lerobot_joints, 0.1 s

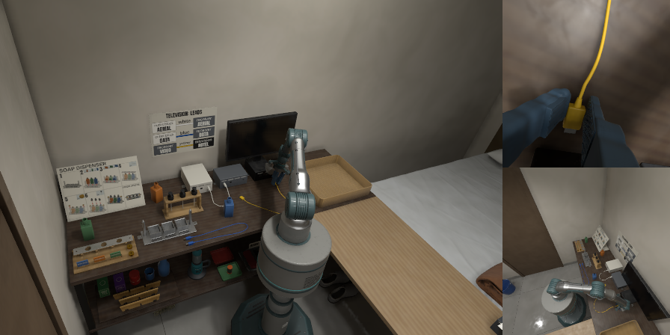R joints 34 66 74 13 47 -41, 579 -326 31, 1 20 -98, 6 98 20, 21. Torso joints 263. Base. Camera -753 919 1454, 64 -50 -59, -55 -83 10
{"j1.pos": 34.4, "j2.pos": 66.0, "j3.pos": 73.9, "j4.pos": 13.2, "j5.pos": 46.7, "j6.pos": -40.5, "grip.pos": 23, "t1.pos": 263.2, "forward.pos": 0.0, "left.pos": 0.0, "turn_left.pos": 0.0}

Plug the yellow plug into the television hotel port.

{"j1.pos": 34.4, "j2.pos": 65.5, "j3.pos": 74.0, "j4.pos": 13.1, "j5.pos": 47.2, "j6.pos": -40.4, "grip.pos": 0, "t1.pos": 263.2, "forward.pos": 0.0, "left.pos": 0.0, "turn_left.pos": 0.0}
